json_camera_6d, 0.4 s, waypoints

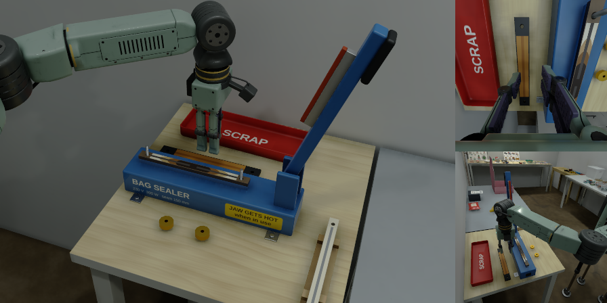R -31 -28 1055, -2 77 63, -33 59 -73, 35. Base. Camera 736, 3 -77 -63
{"arm": {"position": [-0.031, -0.028, 1.055], "rotation": [0.944, 0.226, -0.243, -0.331, 0.594, -0.734], "gripper": 0.035}, "base": [0.000, 0.000, 0.000]}

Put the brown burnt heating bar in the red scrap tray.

{"arm": {"position": [-0.050, -0.002, 0.993], "rotation": [0.944, 0.226, -0.241, -0.330, 0.590, -0.737], "gripper": 0.035}, "base": [-0.001, 0.000, 0.000]}
